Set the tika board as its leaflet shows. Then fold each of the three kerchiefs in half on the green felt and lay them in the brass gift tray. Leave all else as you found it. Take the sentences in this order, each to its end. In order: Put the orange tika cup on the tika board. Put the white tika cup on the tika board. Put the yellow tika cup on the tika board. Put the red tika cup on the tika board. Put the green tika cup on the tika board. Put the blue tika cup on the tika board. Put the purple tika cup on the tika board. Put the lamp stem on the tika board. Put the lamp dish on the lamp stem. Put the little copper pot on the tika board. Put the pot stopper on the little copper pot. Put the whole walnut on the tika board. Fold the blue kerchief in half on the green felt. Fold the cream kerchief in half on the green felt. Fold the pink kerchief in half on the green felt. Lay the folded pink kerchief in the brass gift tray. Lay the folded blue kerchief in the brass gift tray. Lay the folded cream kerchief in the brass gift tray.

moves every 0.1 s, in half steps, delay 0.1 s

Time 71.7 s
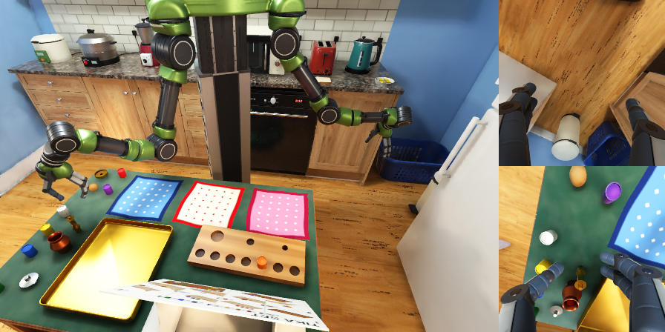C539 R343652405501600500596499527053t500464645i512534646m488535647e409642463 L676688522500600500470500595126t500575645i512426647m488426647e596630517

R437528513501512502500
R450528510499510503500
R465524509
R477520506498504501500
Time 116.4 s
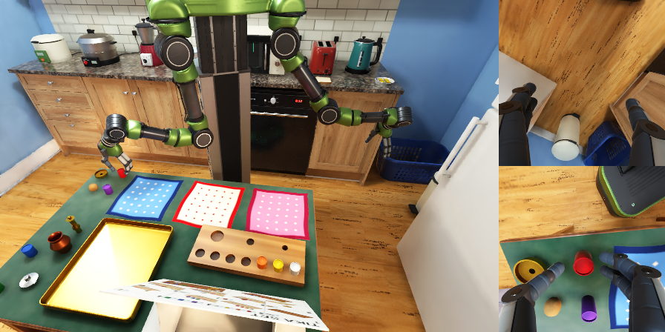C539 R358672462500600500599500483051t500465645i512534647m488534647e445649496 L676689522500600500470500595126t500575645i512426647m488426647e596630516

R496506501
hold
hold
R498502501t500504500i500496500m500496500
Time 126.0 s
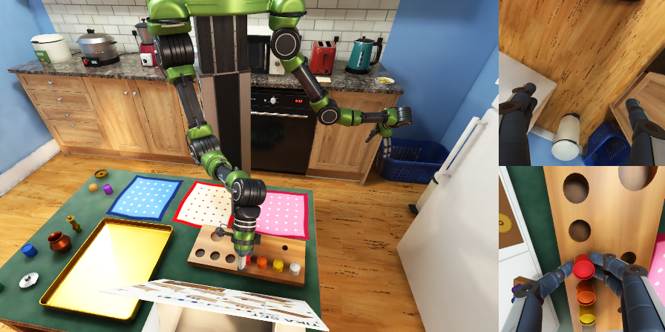C539 R497671352501600502520498598021t500481645i512519646m488519646e460633442 L676689522500600500470500595126t500575645i512426647m488426647e596631517

hold
hold
Rt500511497i500490497m500489496
Rt500504499i500497499m500496499
R498498501t500499500i500501500m500501500
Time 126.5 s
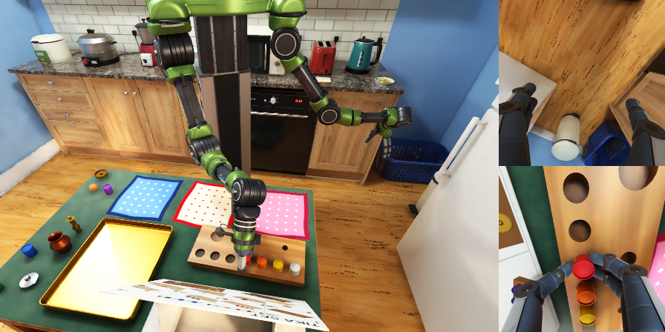C539 R497671352501600502520498598021t500481645i512519646m488519646e460633442 L676689522500600500470500595126t500575645i512426647m488426647e596631517

Rt500498500i500502500m500502500
Rt500497500i500503500m500503500
Rt500496500i500504500m500504500
Rt500491500i500509500m500509500
hold
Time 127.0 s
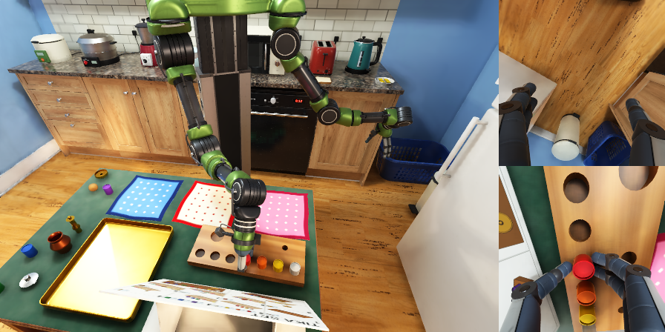C539 R497671352501600502520498598030t500477645i512523646m488523647e460633442 L676689522500600500470500595126t500575645i512426647m488426647e596631517

Ri500505500m500505500
hold
R496496501
R496486501t500499500
R496472501
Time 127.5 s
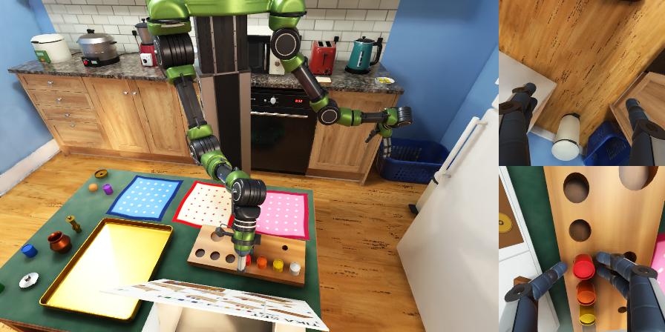C539 R497671352501600502520498598043t500470645i512529646m488530647e460633442 L676689522500600500470500595126t500575645i512426647m488426647e596631517

R498460501
R498456501
R497454503
R496454508500502500500
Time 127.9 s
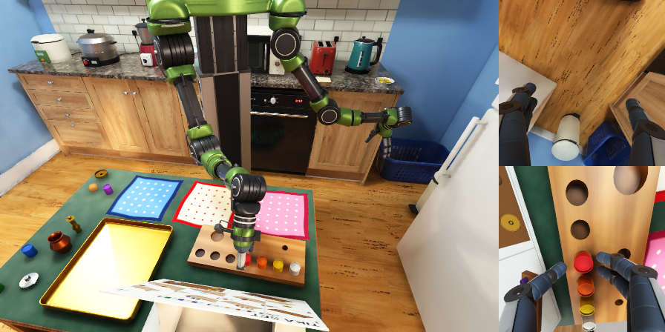C539 R497666352501600502520498598043t500469645i512529646m488530647e460632442 L676689522500600500470500595126t500575645i512426647m488426647e596631517

R492454514499506503500
R491456516497506503500
R492468514497506503500
hold
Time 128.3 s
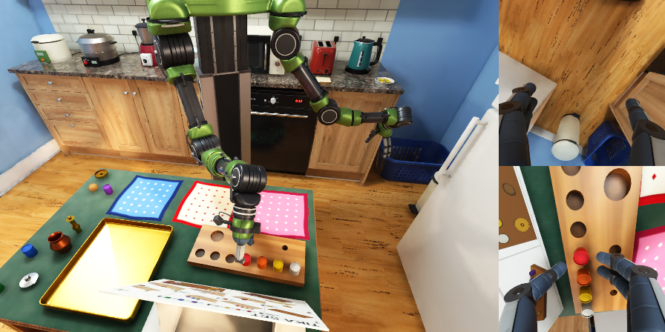C539 R496659353501600501523499597043t500469645i512529646m488530647e461631441 L676689522500600500470500595126t500575645i512426647m488426647e596631517

R496492506
hold
R496498501
hold
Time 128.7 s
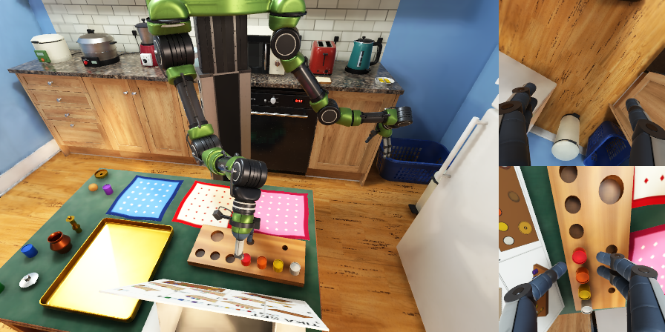C539 R496656354500600500524500597043t500469645i512529646m488530647e461632442 L676689522500600500470500595126t500575645i512426647m488426647e596631517

B500499500
B497491500
B491477500
B486463500
B483454500
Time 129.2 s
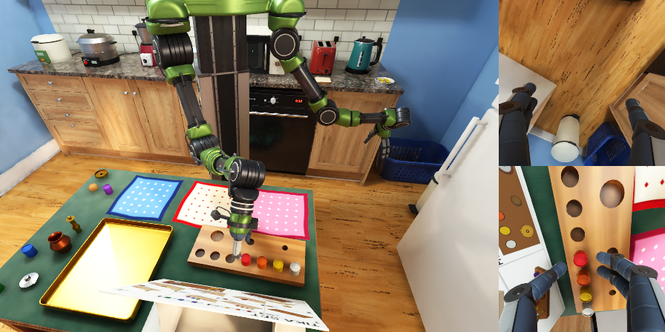C539 R493657354499600500524500597043t500469645i512529646m488530647e456632442 L673690522499600500470500595126t500575645i512426647m488426647e591631517

B482453500
B485460500
B490474500
B496490500
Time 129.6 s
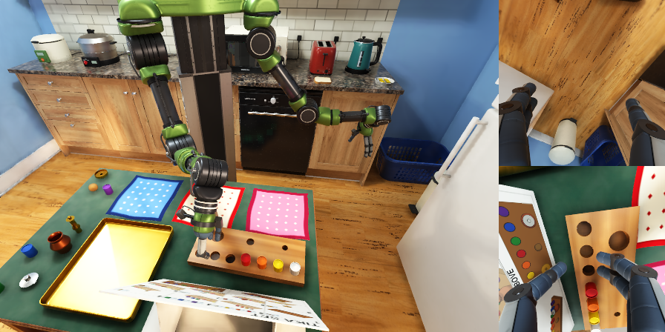C539 R469656355500600500524500597043t500469645i512529646m488530647e436632443 L650687523501600500470500595126t500575645i512426647m488426647e571631518

hold
hold
hold
hold
